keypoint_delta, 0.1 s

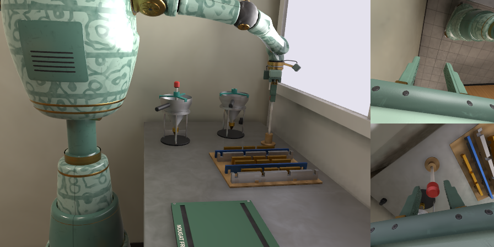R 380 261 1335, 2 100 1, -20 1 -98, 46. L -529 36 1457, 0 100 0, 12 0 -99, 50. Base. Camera 473, 1 28 96, 100 -3 0

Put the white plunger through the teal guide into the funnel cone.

R500501500501500499501501499 L499500499 B500500500
